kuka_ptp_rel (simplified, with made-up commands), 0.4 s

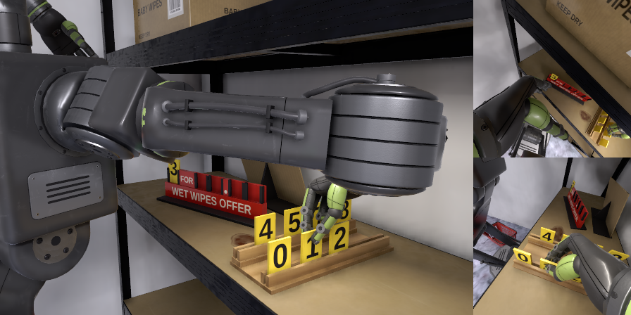R joints 57 86 -64 96 132 -85 -53, 313 -370 71, -43 17 -89, 38 93 0, 0, tips 15 37 124, 23 52 125, 5 52 125, -9 40 61, -21 40 55. L joints 136 68 -66 133 121 -93 136, 270 154 385, 15 -76 -63, -75 -50 43, 96, tips 15 12 123, 21 -106 124, 4 -106 125, -13 -107 122, -28 -104 102. Torso joints 465. Base. Camera -258 -628 318, 79 58 -18, 59 -81 -1

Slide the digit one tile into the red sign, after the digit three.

R: PTP_REL {A1 2.93, A2 0.06, A3 3.11, A4 1.42, A5 0.64, A6 -3.45, A7 5.09}
R: SET_ring({ring_x 0.1, ring_y 1.0, ring_z -2.8})
R: SET_little({little_x -0.7, little_y 0.6, little_z -2.8})
